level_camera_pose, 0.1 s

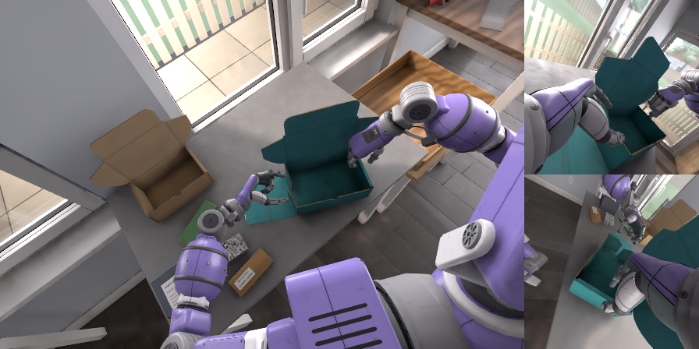R 189 696 364, 7 100 2, -97 8 -21, 19, tips 15 23 124, 15 70 125, 6 43 74, -10 40 66. L -41 697 301, 93 35 8, 5 10 -99, 37, tips 15 -11 125, 15 -83 126, 6 -44 74, -10 -40 66. Base. Camera 795, -13 89 44, 99 14 0
R547674341507600502403508479019t500500500i500500500m500500500r500500500 L490674325593535508505510401037t500500500i500500500m500500500r500500500 B500500500

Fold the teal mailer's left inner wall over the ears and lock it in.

R547674341507600502402507479018r500500499 L484673323591541504497515401037t500499500i500501500
